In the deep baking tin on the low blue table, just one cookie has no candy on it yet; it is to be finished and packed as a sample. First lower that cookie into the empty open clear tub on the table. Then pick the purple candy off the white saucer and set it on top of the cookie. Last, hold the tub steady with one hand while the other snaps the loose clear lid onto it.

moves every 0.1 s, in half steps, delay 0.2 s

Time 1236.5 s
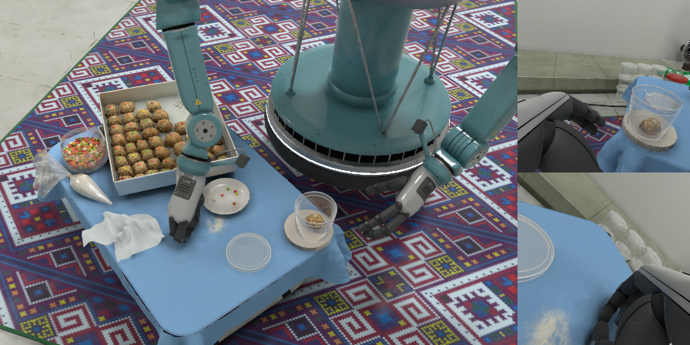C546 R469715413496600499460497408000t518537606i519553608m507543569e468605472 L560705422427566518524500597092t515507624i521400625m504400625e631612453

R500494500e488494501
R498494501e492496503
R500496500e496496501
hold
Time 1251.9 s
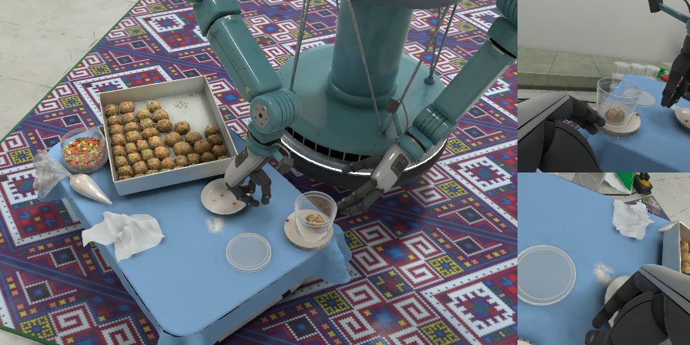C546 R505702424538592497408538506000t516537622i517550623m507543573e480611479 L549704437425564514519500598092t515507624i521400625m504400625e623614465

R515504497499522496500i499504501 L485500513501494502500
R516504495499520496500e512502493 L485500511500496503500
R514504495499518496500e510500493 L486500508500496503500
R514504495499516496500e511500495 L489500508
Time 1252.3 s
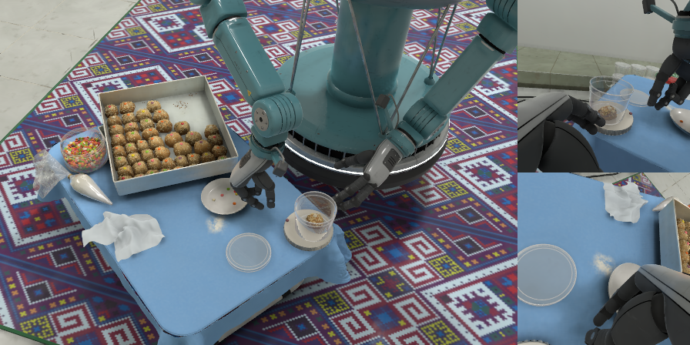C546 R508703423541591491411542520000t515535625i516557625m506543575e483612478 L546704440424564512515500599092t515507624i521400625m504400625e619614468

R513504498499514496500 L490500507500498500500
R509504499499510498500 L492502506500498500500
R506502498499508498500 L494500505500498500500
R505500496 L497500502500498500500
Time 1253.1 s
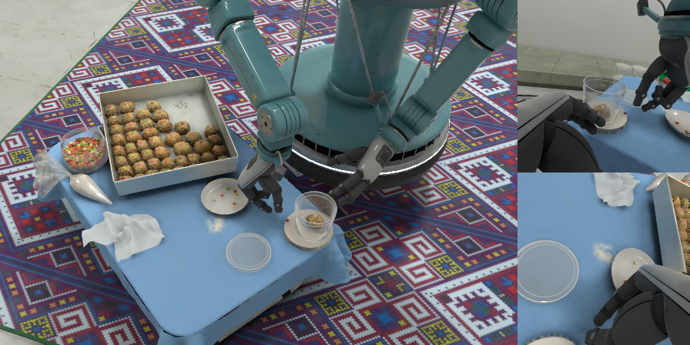C546 R512704422542589485416545531000t515535625i516558625m506543575e486612477 L543705442423563509512500599092t515507624i521400625m504400625e615614469

hold
R502502499
R506502498
R509504496
R514506495
R515506494
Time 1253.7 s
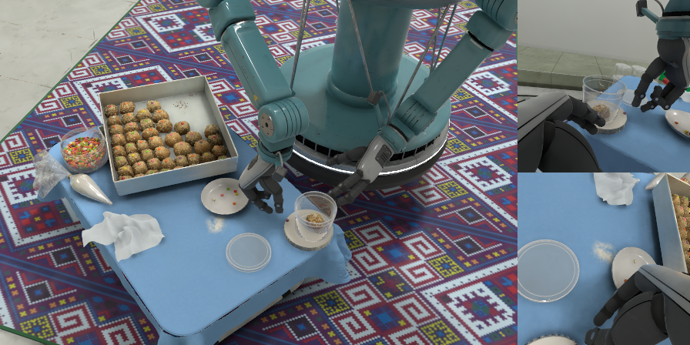C546 R512704421542589485416545531000t515535625i516558625m506543575e488612477 L543704442423563509512500599092t515507624i521400625m504400625e615614469

R518506494
R515506494499498498500
R515506494
R512506496500500500500
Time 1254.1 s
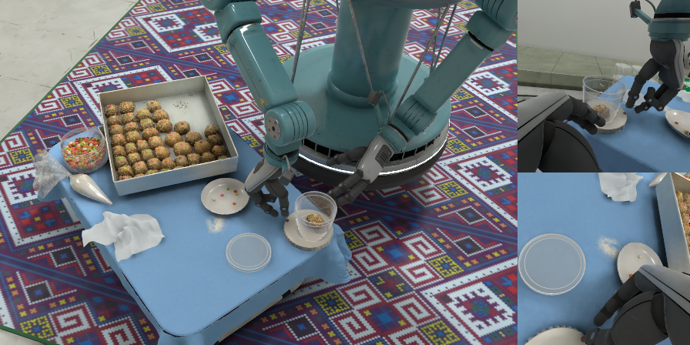C546 R516706420542589485416545531000t515535625i516558625m506543575e491612475 L543705442423563509512500599092t515507624i521400625m504400625e615614469

R508504497
R503502498
R502500499
hold
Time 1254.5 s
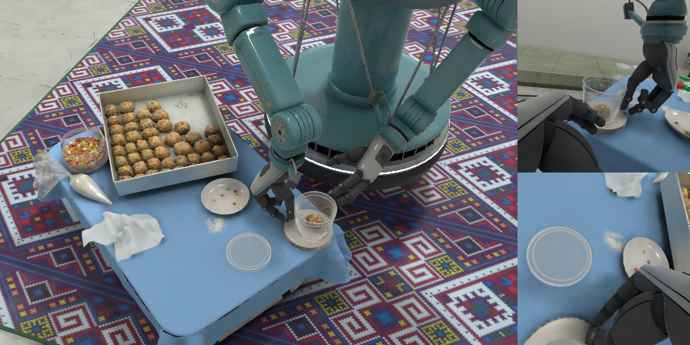C546 R518707419543589485416545530000t515535625i516558625m506543575e493612473 L543705442423563509512500599092t515507624i521400625m504400625e615614469

hold
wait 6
R498502501498500497500
R497504500498500494500
R497506500497500492500
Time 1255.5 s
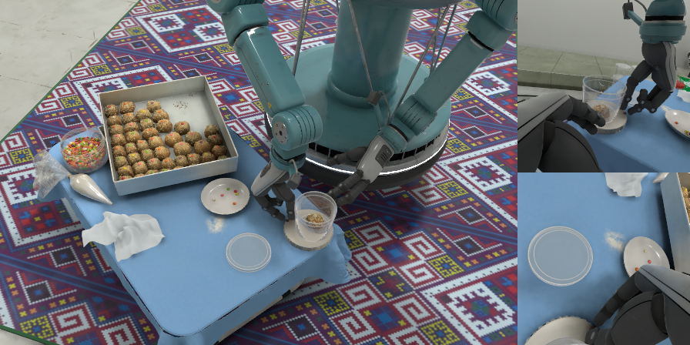C546 R518707419543589484417546530000t515535625i516558625m506543575e493612474 L543705442423563509512500599092t515507624i521400625m504400625e615614469

R500508500498500494500
R501508502
R502506499
R502504499
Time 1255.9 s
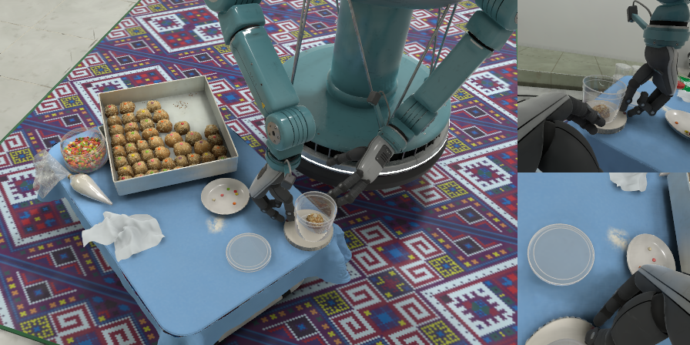C546 R518708419547587483419550530000t515535625i516558625m506543575e492612474 L543705442423563509512500599092t515507624i521400625m504400625e615614469

hold
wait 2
R502502499
hold
R502502499
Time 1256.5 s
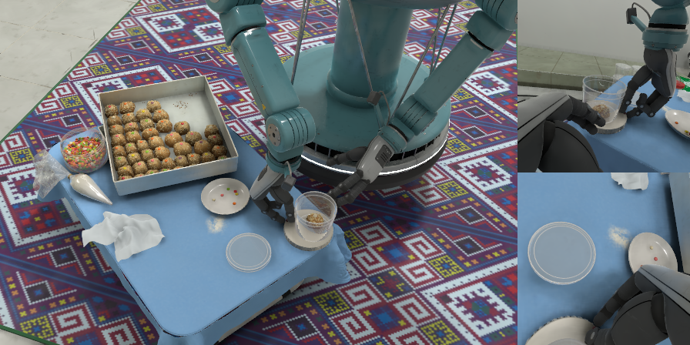C546 R518709419547587483419550530000t515535625i516558625m506543575e493612473 L543705442423563509512500599092t515507624i521400625m504400625e615614469

hold
hold
hold
hold
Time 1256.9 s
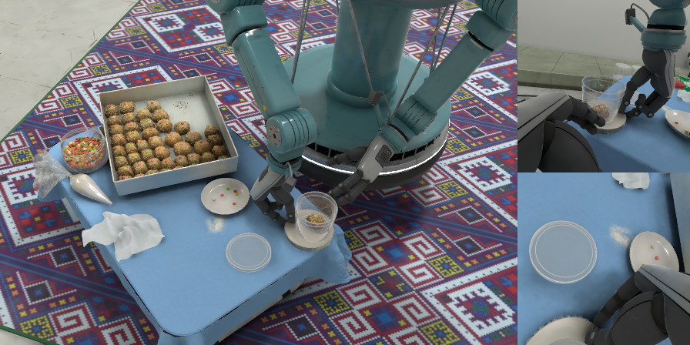C546 R518709419547587483419550530000t515535625i516558625m506543575e493612473 L543705442423563509512500599092t515507624i521400625m504400625e615614469

hold
hold
hold
hold
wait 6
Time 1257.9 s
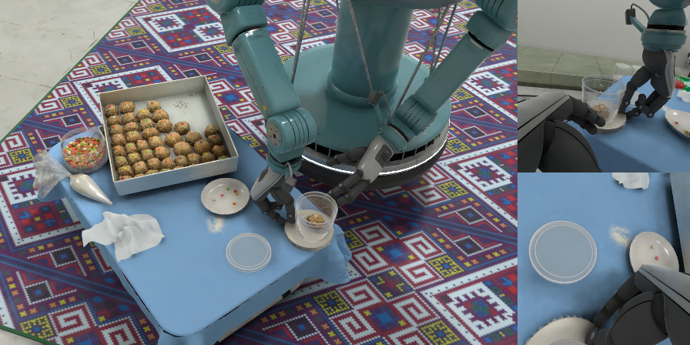C546 R518709419547587483418550530000t515535625i516558625m506543575e493612473 L543705442423563509512500599092t515507624i521400625m504400625e615614469

hold
R500502500
hold
hold
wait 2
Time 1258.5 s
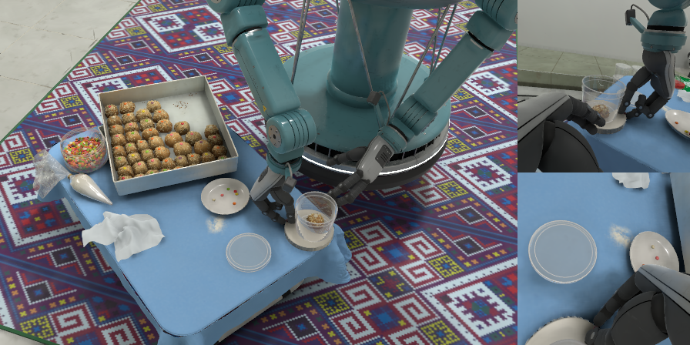C546 R518709419547587483419550530000t515535625i516558625m506543575e493612473 L543705442423563509512500599092t515507624i521400625m504400625e615614469

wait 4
Rt500502499i500499500m500500499
Rt500503499m500500498
Rt500502500i500501500m500500499
Rt500501500i500500499m500500499
Rm500500499
Rm500500498
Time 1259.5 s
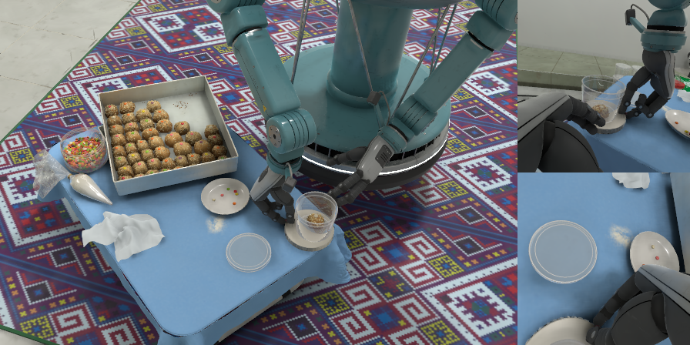C546 R518709419547587483419550530000t516537624i516557625m506543574e493612473 L543704442423563509512500599092t515507624i521400625m504400625e615614469

Rt500501500i500500501
hold
hold
hold
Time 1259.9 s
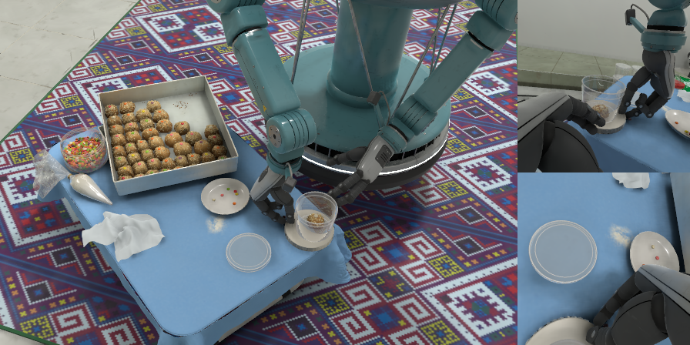C546 R518709419547587483419550530000t516538624i516557625m506544572e493612473 L543705442423563509512500599092t515507624i521400625m504400625e615614469

Rt500501500i500499500
hold
hold
Rt500502500
Ri500499500
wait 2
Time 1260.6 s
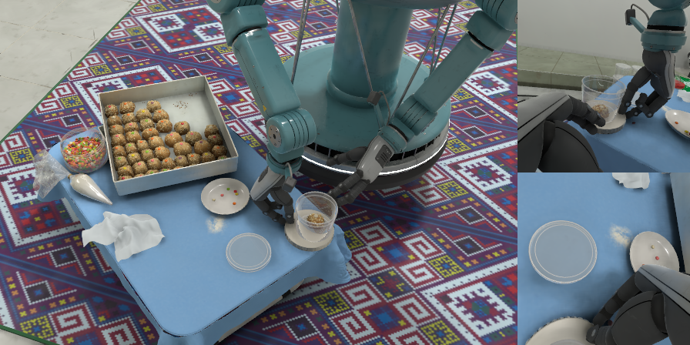C546 R518709419547587483419550529000t516539625i516556626m506543572e493612473 L543704442423563509512500599092t515507624i521400625m504400625e615614469

R501498502
R498494501 L502500499
R494490502t500500499 L503500498
R490484503t500498500i500501500m500500502 L503500498
R483482507t499498500 L505500496500502500500
R481486509m500500502
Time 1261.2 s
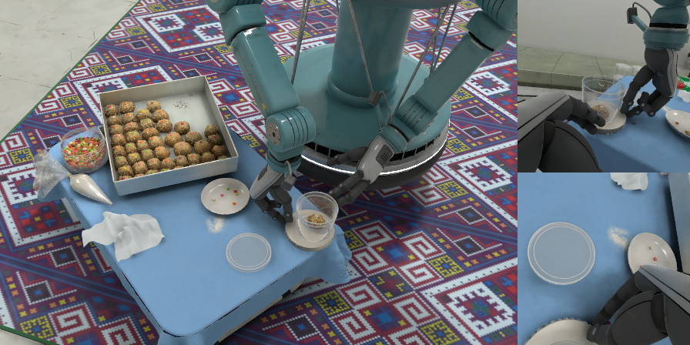C546 R517708419547587483418550530000t516540624i516555625m506543572e491612475 L544705442423563509512500599092t515507624i521400625m504400625e616614469

hold
R497498500 L500500500
hold
R500500500
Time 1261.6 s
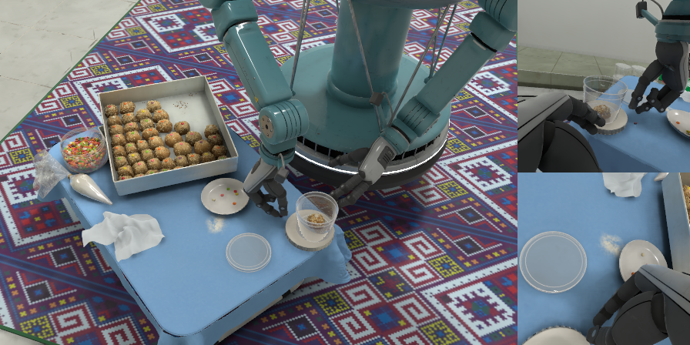C546 R515705421547587483418550530000t515538624i516556625m506543574e488612477 L544705441423563510513500599092t515507624i521400625m504400625e617614468

Rt500497501i499504501
Rt500486503i499511502
Rt500470503i498530503
Rt501465501i498541499
Rt501465497i499537496
Ri501521495
